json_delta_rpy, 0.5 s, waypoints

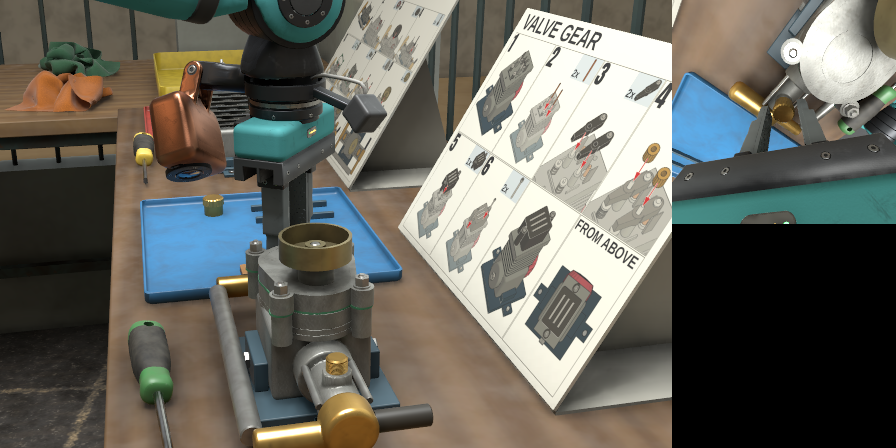R 498 125 85, 0 0 -100, -56 -83 -1, 33. Camera 395 -604 373, 19 92 -35, 98 -20 0

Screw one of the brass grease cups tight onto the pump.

{"arm": {"position": {"x": 0.2, "y": -0.1, "z": 0.8}, "rotation": {"roll": -0.2, "pitch": 0.3, "yaw": 37.9}, "grip": 0.00}}
